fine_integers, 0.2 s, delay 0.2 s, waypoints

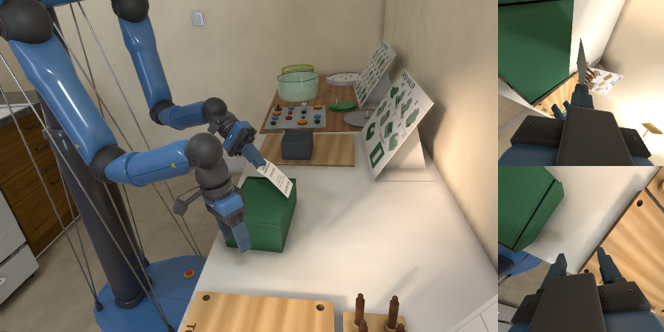R 547 -317 922, 17 -1 -99, 75 -65 14, 60. L 549 -79 990, 70 -50 -52, 60 0 80, 0. Base. Camera 790 -878 1426, -28 84 -47, 96 26 -11
54750,-31655,92241,27694,12851,2345,5966,54932,-7879,99030,16955,12954,3500,25,0,0,0

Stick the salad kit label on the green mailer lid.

54773,-31635,92232,27698,12853,2355,5966,53733,-11106,99118,17119,13049,3332,44,61,23,5
